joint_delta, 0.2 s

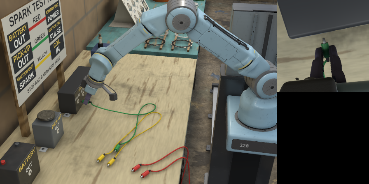R joints 71 47 -15 87 10 29 -11, 152 -653 905, 0 -40 -91, -100 0 0, 11. Torso joints 504. Base. Camera 1264 -220 1619, -85 -17 -50, -20 98 -1

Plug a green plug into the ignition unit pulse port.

R503512499477497513498489 B500500500
